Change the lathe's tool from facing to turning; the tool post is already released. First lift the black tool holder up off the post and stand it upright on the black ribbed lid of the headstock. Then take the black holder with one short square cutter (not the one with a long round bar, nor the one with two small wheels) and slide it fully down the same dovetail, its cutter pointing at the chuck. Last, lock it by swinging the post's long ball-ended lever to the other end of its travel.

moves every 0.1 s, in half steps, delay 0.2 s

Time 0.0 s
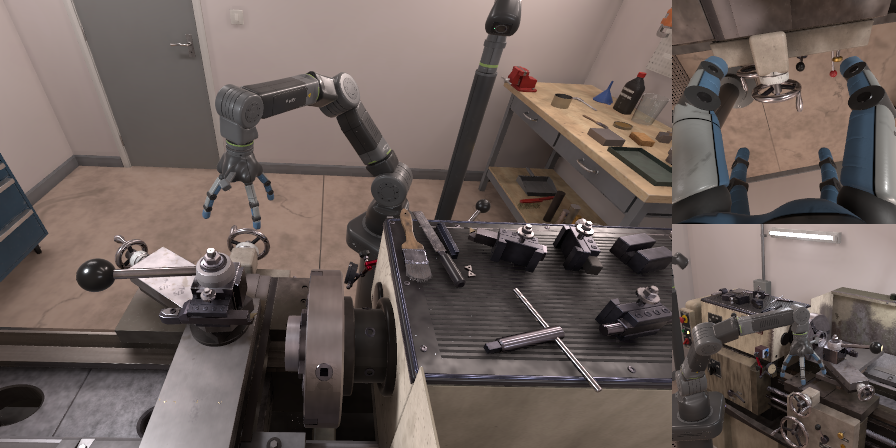C538 R447630431488599501439492579150t500414647i586500647m500586647r414500647e506584504

hold
R506494498498498501500t500506500i494500500m500494500r506500500
R514482495497494502500t500512500i489500500m500489500r511500500
R528466487495486504500t500511500i489500500m500489500r511500500
R540450483491480504500t500509499i490500499m500490499r510500499
R553434478488474507500t500506500i489500500m500489500r511500500
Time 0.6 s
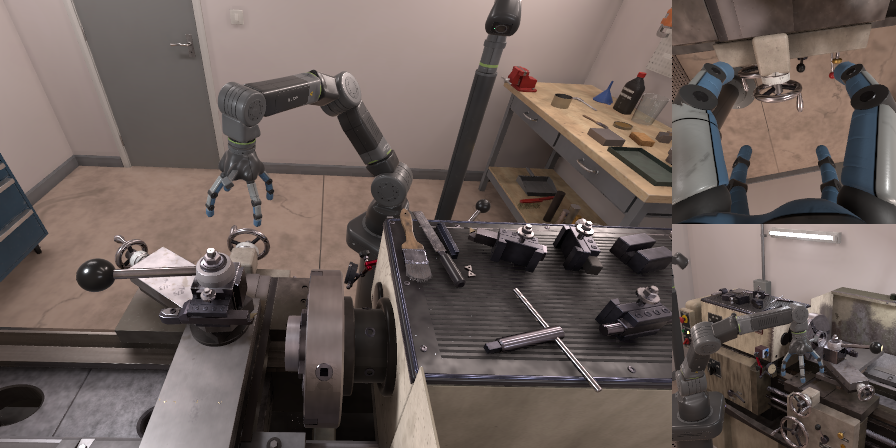C538 R449628431487599500437492577138t500423647i577500647m500577647r423500647e507583505

R563420474486470508500t500505500i489500500m500489500r511500500
R571412468484466509500t500505500i488500500m500488500r512500500
R575406467483462507500t500507500i489500500m500489500r511500500
R578406468482462509500t500508500i489500500m500489500r511500500
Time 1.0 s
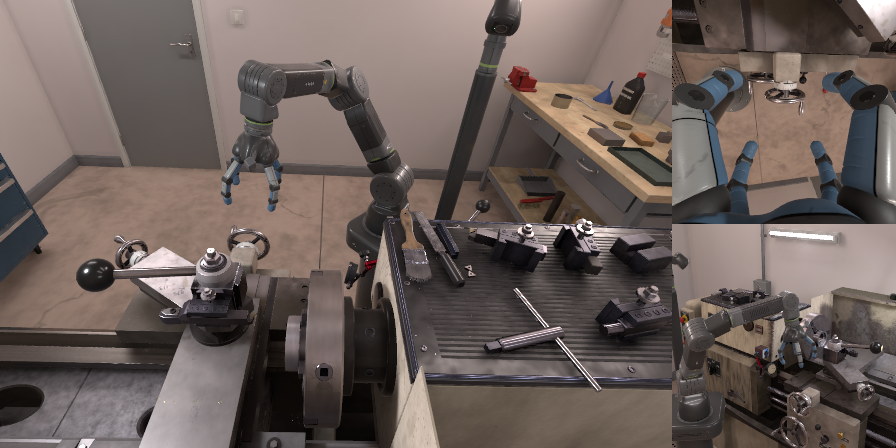C538 R459615426484598490425495566116t500432647i564500647m500564647r436500647e513580508

R581406465483460510500t500508500i495500500m500495500r505500500
R586414464481460511500t500509500i495500500m500495500r505500500
R590424461481456511500t500509500e507500512
R594438459478454511500t500499500i494500500m500494500r506500500e501504519
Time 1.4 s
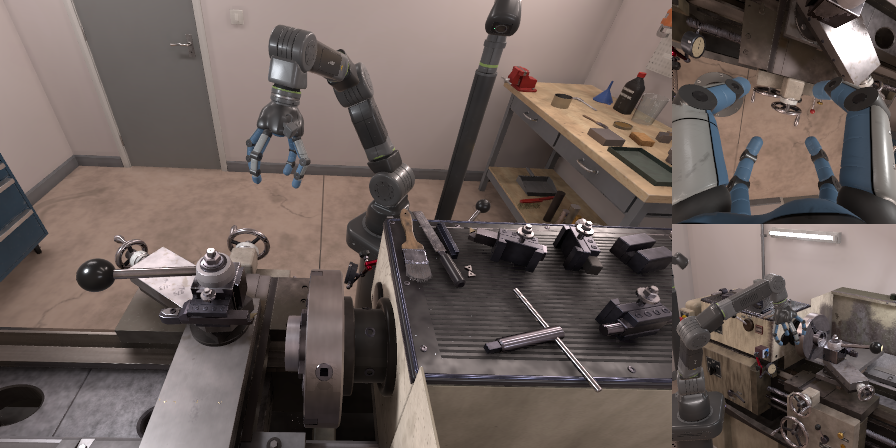C538 R473597419482595474411496546096t500442647i553500647m500553647r447500647e517578511

R595454457477452512500t500510499i480500497m500480497r520500497e493508520
R596466459477452512500t500502500i497500500m500497500r503500500e485514523
R598476458478454514500t500514498i489500498m500489498r511500498e480516520
R598480458478454514500t500499500i510500501m500510501r490500501e477516512
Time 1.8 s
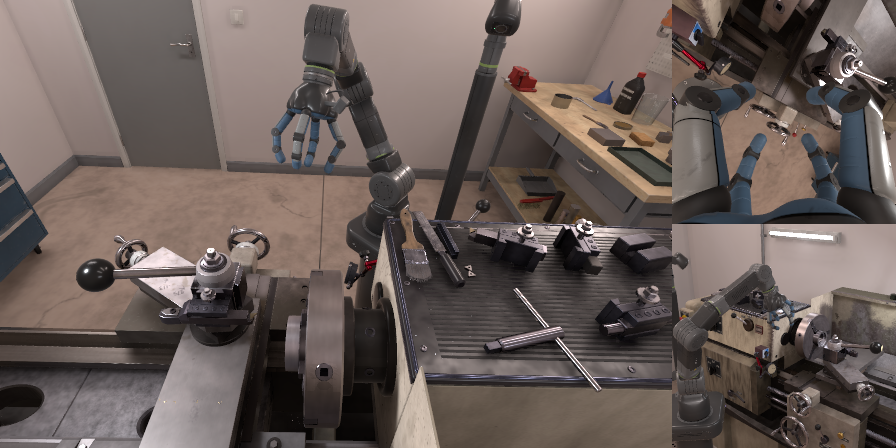C538 R491586411485589456402493519075t500450647i541500646m500541646r459500646e517579514

R600480457478452514500e476514505
R603478454479452513500e478512494
R606478452481452514500e480506483
R609478450481452514500
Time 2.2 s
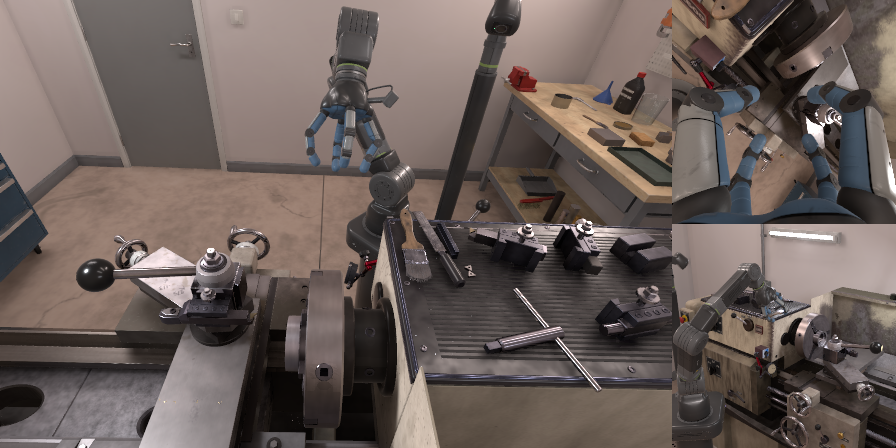C538 R509582403493581441402484491080t500451646i548500647m500548647r453500647e513581517

R611478448482452516500e468510454
R613478447483452515500e475506442
R615476448485452516500e489496438
R614476449489454518500e511486437
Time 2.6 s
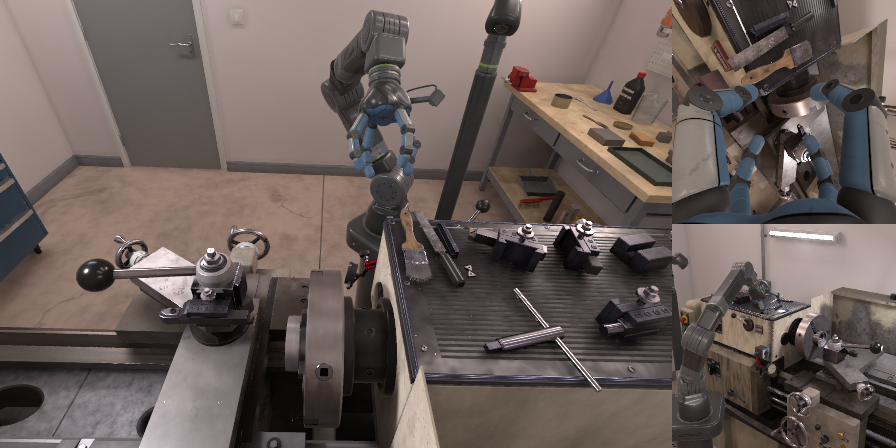C538 R530577393505573432411472464083t500450646i550500647m500550647r450500647e509582512

R613476447491456519500e525480432
R613476447494456522500e537476426
R613474447495458524500e552474422
R605478448499462523500e562474422
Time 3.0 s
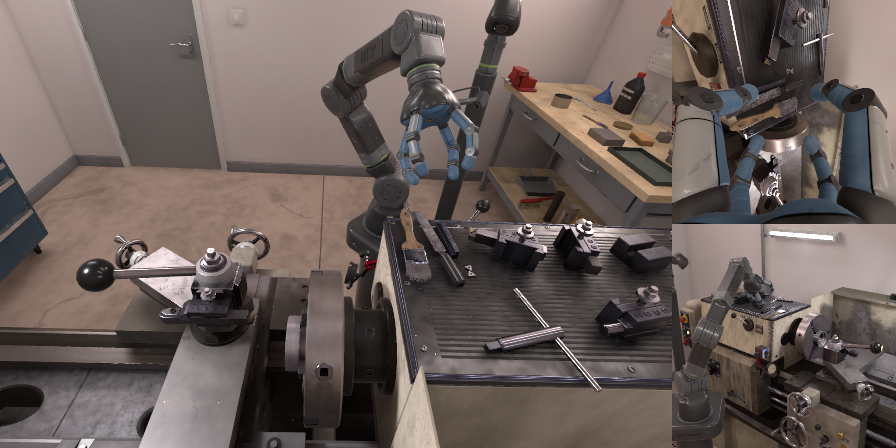C538 R551573384517570430429460442083t500450646i550500647m500550647r450500647e510580499

R594484449501466519500e568478423
R581490451505470516500e568484428
R560500456507478512500
R542508459512486509500
